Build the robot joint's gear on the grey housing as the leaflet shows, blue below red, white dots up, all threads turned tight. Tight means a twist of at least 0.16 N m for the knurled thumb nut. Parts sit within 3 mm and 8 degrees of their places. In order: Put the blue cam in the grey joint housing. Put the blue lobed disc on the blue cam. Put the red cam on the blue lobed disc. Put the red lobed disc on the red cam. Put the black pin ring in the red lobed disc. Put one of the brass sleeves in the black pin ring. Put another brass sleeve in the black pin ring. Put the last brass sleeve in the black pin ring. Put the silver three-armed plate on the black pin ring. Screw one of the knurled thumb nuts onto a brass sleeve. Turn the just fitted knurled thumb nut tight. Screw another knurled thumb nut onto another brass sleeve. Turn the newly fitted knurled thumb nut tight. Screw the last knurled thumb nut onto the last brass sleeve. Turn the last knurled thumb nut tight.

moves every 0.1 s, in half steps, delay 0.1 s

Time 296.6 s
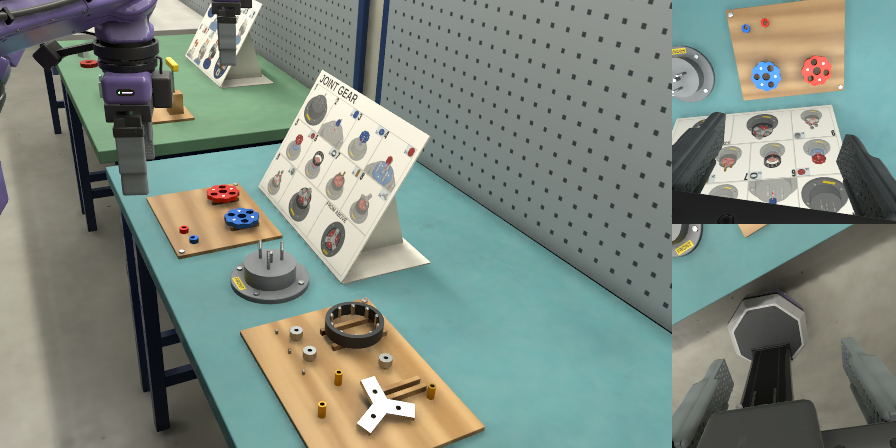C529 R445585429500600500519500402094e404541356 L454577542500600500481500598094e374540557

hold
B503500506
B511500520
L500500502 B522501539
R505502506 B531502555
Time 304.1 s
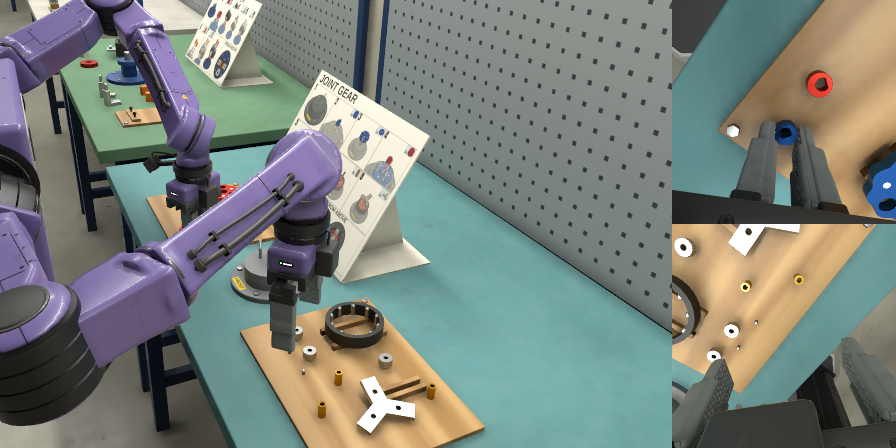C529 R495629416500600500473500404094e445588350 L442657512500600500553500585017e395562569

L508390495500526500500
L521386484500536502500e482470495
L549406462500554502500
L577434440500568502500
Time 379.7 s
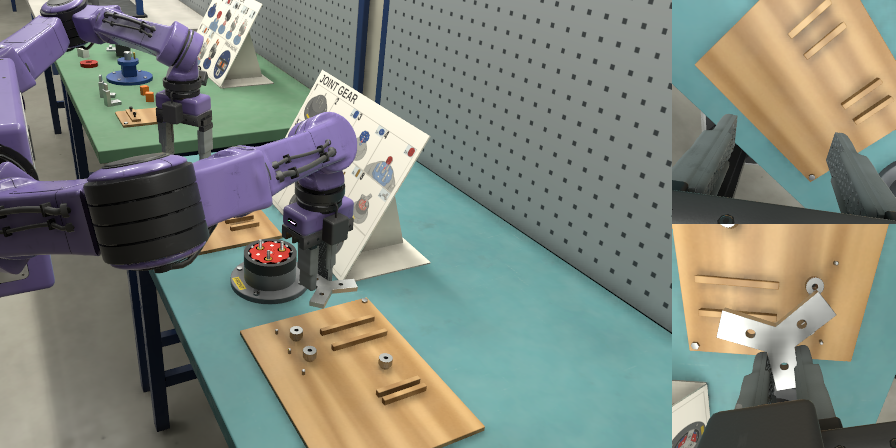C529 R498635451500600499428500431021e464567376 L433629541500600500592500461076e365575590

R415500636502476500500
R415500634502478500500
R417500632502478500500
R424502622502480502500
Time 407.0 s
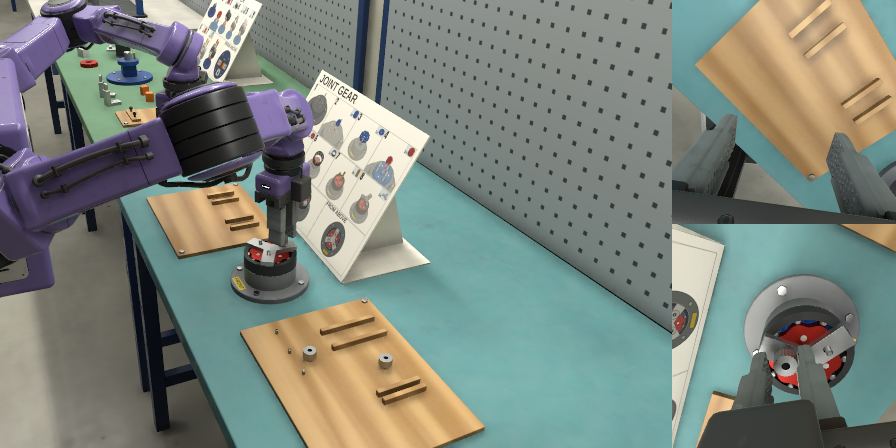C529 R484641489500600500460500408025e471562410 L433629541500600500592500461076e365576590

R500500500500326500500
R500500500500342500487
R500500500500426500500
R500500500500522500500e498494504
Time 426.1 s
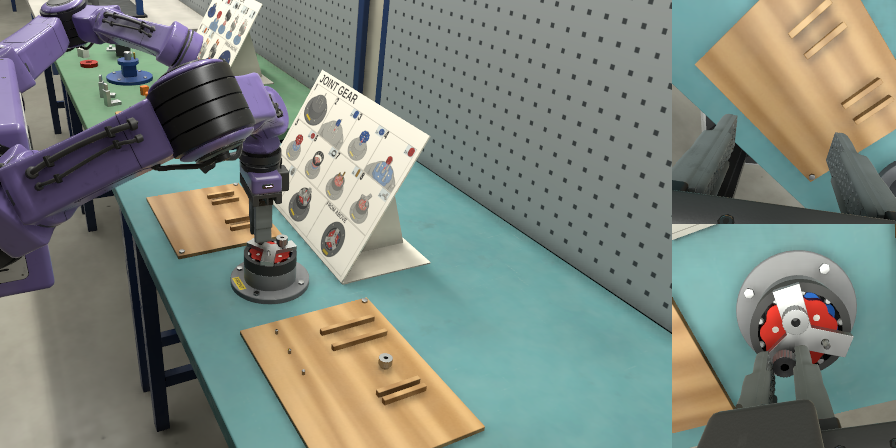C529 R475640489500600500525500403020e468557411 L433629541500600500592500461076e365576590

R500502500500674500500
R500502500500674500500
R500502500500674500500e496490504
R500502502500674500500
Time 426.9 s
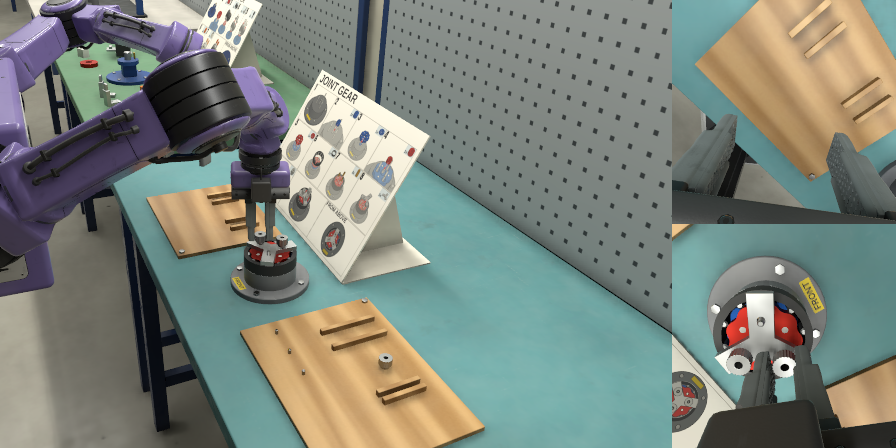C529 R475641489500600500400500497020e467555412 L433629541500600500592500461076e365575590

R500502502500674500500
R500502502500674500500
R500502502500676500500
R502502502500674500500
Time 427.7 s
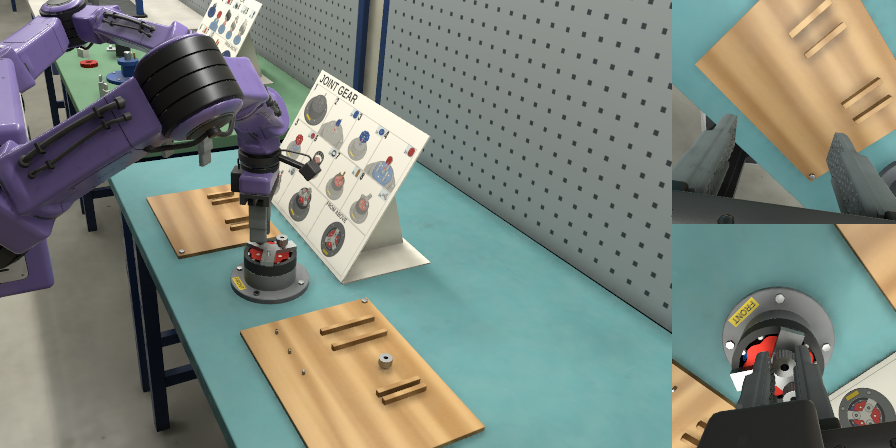C529 R475641489500600500520500598020e465552413 L433629541500600500592500461076e365576590

R502502500500674500500
R502502500500674500500
R502502500500674500500
R500502500500668500500e483478517
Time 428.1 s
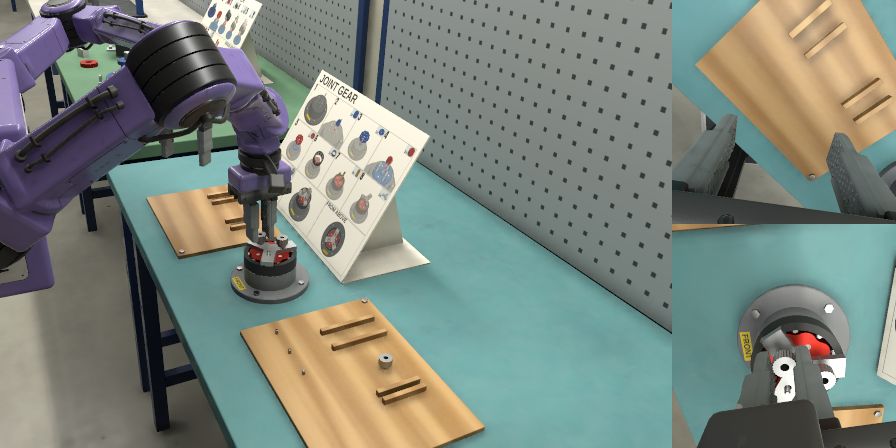C529 R475641489500600501583500556020e463549414 L433629541500600500592500461076e365576590

R500502500500626500500
hold
hold
hold
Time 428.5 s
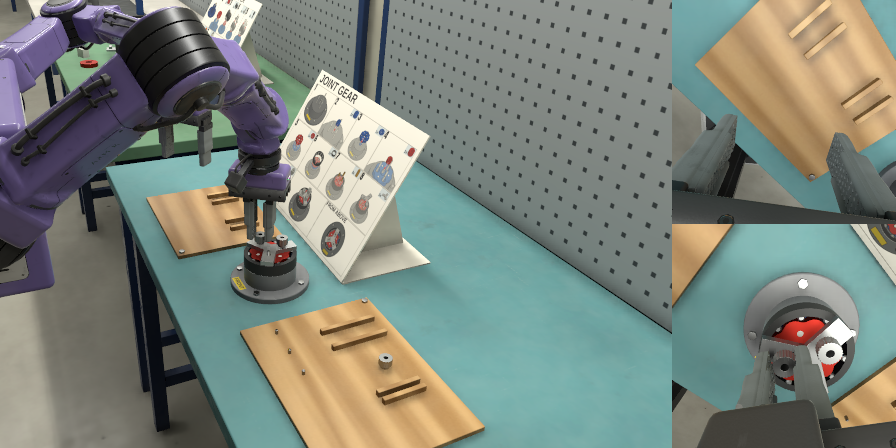C529 R475641489500600500599500486020e461546416 L433629541500600500592500461076e365576590

hold
hold
R500500500500450500510
R500500500500400500505
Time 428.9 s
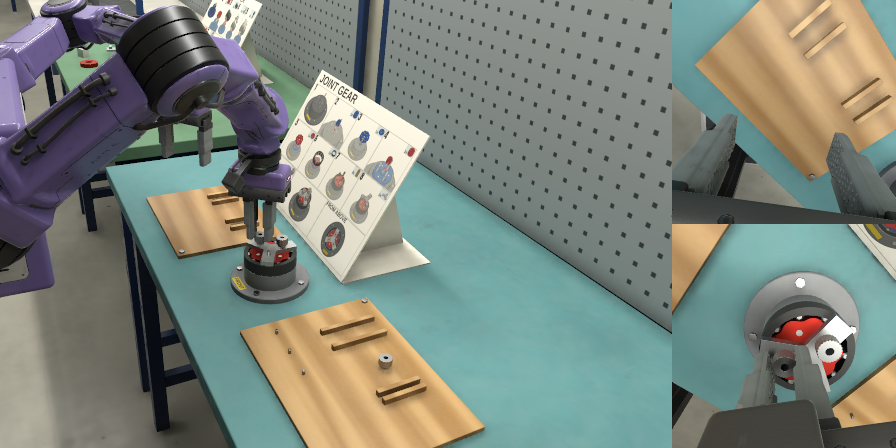C529 R475641489500600500598500481021e461546416 L433629541500600500592500461076e365576590

R500498500500356500500
R500498500500336500500
R500498500500330500500
R500500500500326500500
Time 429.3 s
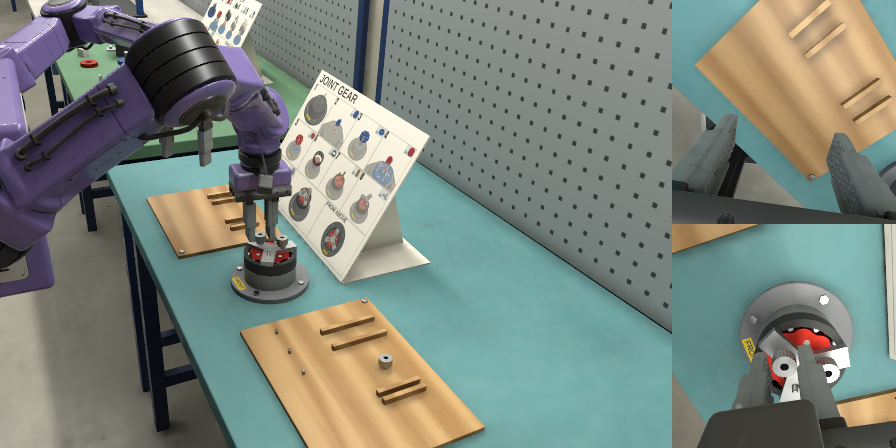C529 R475641489500600501588500548025e463549415 L433629541500600500592500461076e365576590

R500500500500326500500e510514495
R500500500500326498500
R500500500500326498500
R500500500500326498500
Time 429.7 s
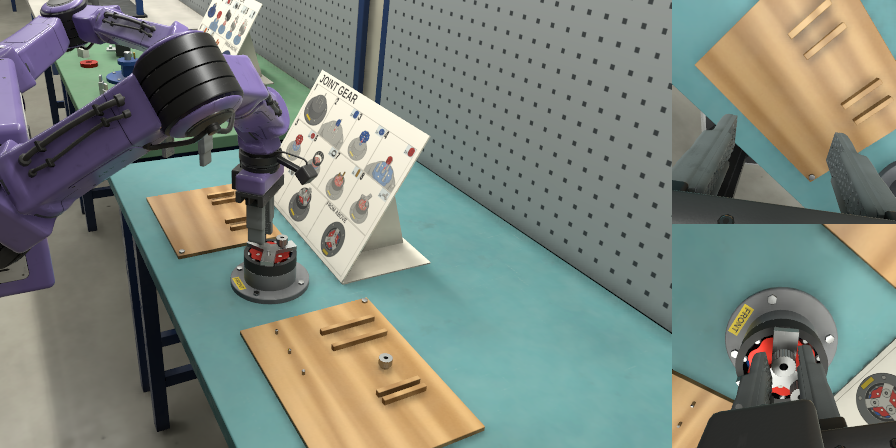C529 R475641489500600500518500598025e465551413 L433629541500600500592500461076e365576590

R500500500500326500500
R500500498500326500500
R500500500500326500500
R500500500500326500500
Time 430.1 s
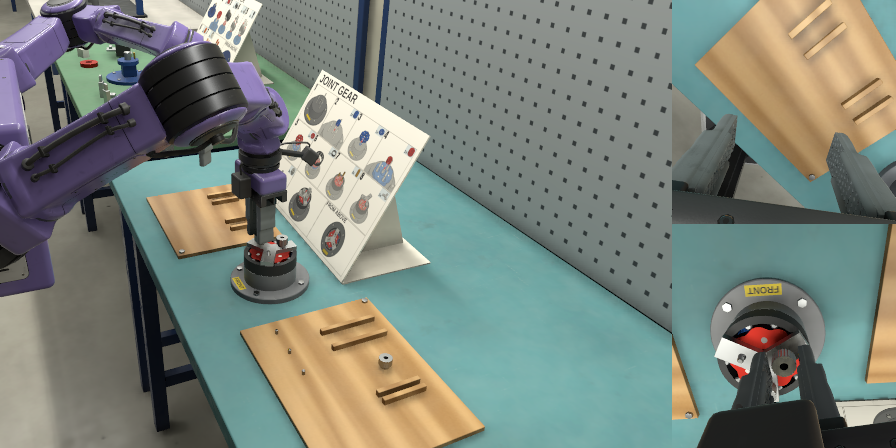C529 R475641489500600500434500575025e466553412 L433629541500600500592500461076e365576590

R500500500500326500500
R500500500500326500500e504506498
R500500500500326500500
R500500500500326500500
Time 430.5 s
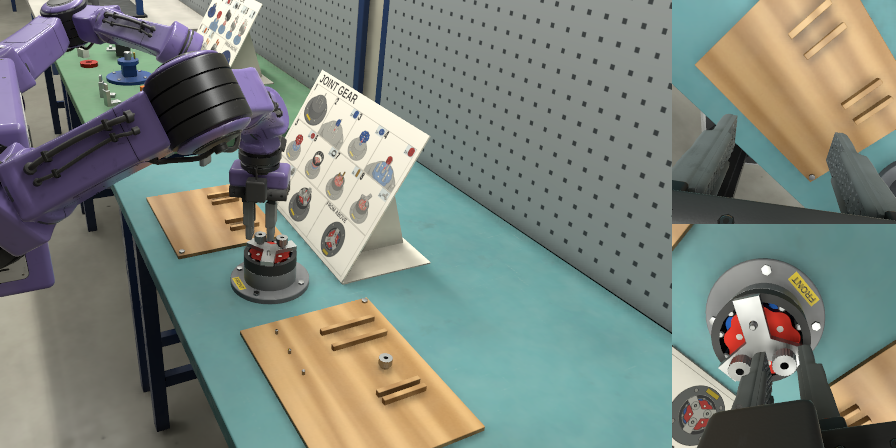C529 R475641489500600500400500495025e467555411 L433629541500600500592500461076e365576590

R500500500500326500500
R500500500500326500500
R500500500500326500500
R500500500500326500500
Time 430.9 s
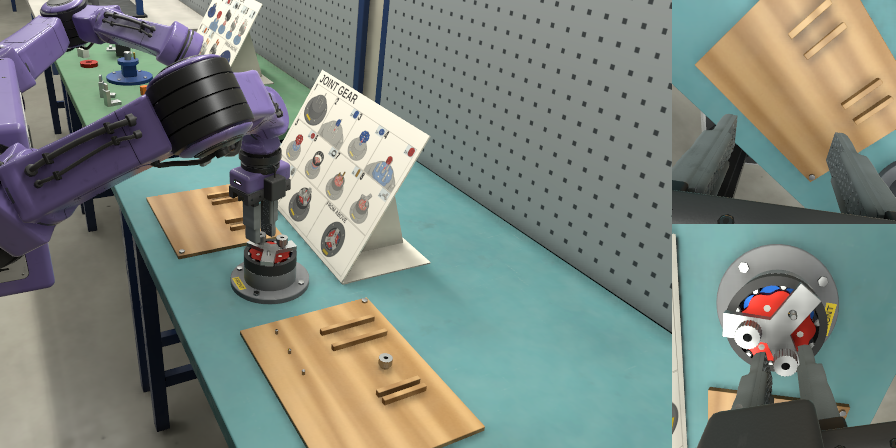C529 R475641489500600500433500426025e468556411 L433629541500600500592500461076e365575590

R500500500500326500500
R500500500500326500500
R500500500500326500500
R500500500500342500487e500500500
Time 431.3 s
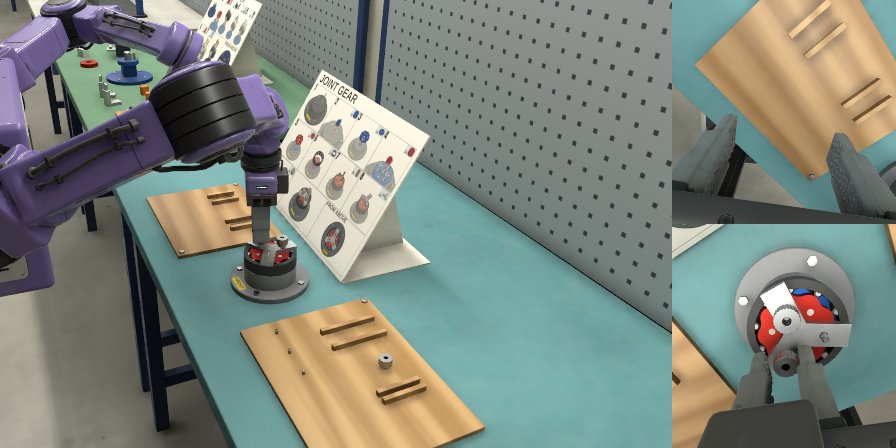C529 R475641489500600500527500404025e469558410 L433629541500600500592500461076e365575590

R500500500500424500500
R500500500500522500500
R500500500500606500500
R500500500500650500500
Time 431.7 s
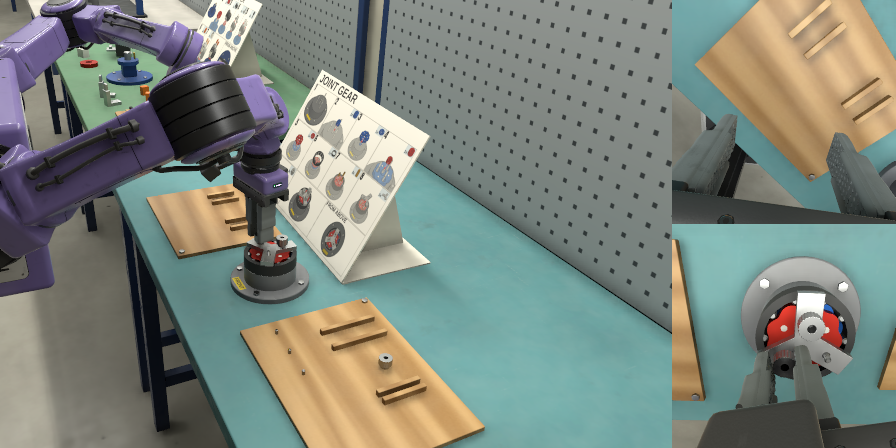C529 R475641489500600500560500420020e469558410 L433629541500600500592500461076e365575590

R500500500500666500490
R500500500500672500500
R500500500500674500500e494490505
R500500502500674500500
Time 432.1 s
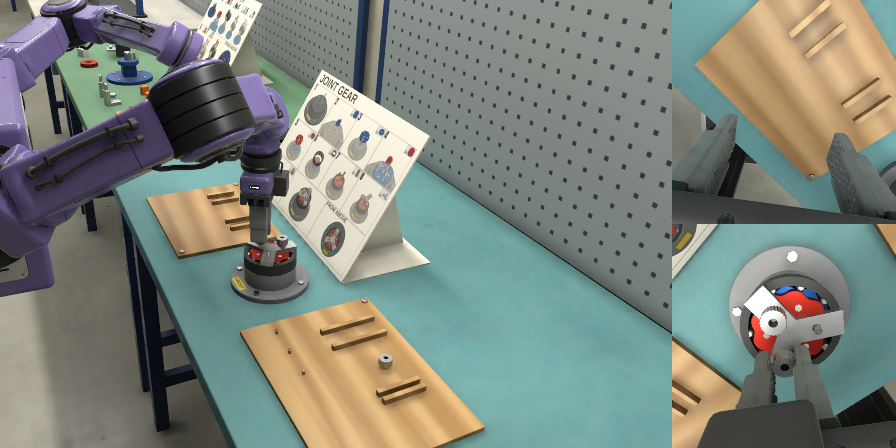C529 R475641489500600500480500402019e469557410 L433629541500600500592500461076e365575590

R500500502500674500500
R500500502500674500500
R500500502500674500500
R500500502500674500500
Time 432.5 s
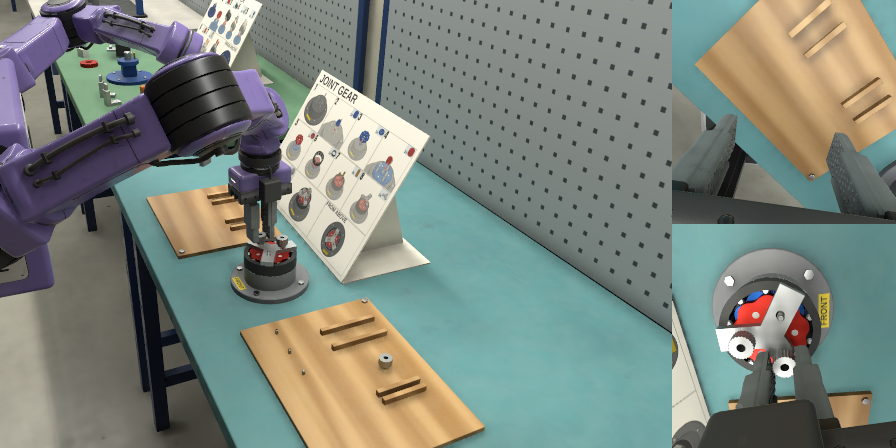C529 R475641489500600500411500454019e468556411 L433629541500600500592500461076e365576590

R500500502500674500500
R500500502500674500500e494488505
R500500502500674500500
R500500502500674500500
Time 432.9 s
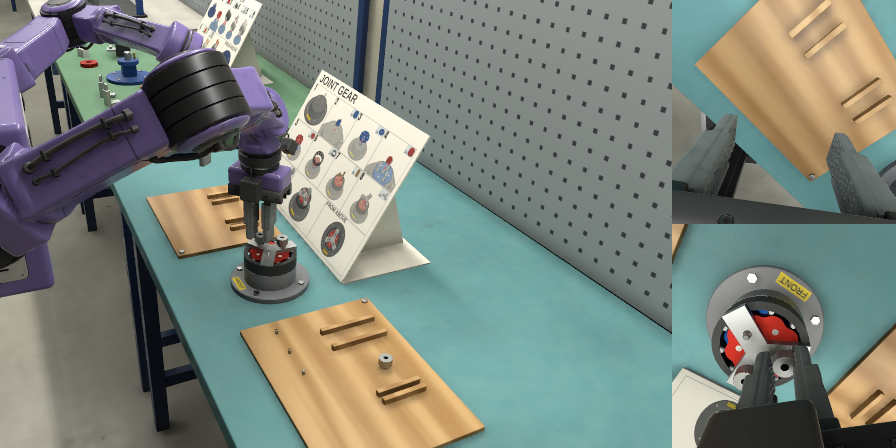C529 R475641489500600500409500541019e467555412 L433629541500600500592500461076e365576590

R502500502500674500500
R502500502500674500500e489486507
R502500502500674500500
R502500502500674500500
